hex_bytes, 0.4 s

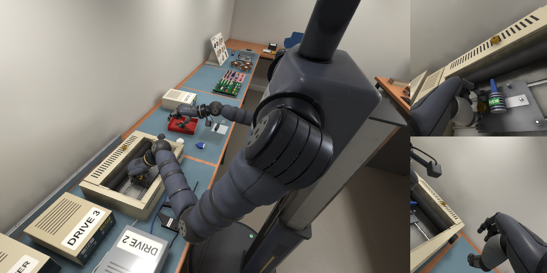R -99 584 804, -56 82 11, -83 -56 -2, 32, tips 15 15 124, 15 79 125, 6 43 74, -10 41 66, -21 39 59. L -218 703 538, 0 100 0, 100 0 0, 5, tips 2 -31 124, 28 -58 125, 7 -45 69, -10 -41 63, -22 -41 56. Base. Camera 764, 6 63 77, 100 -10 0

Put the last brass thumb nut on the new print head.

800800800800800800AAB800800800800800800800800800800800800800800800800800800800800800F5E8797997E87A58677E6800800800800800800800800800800800800
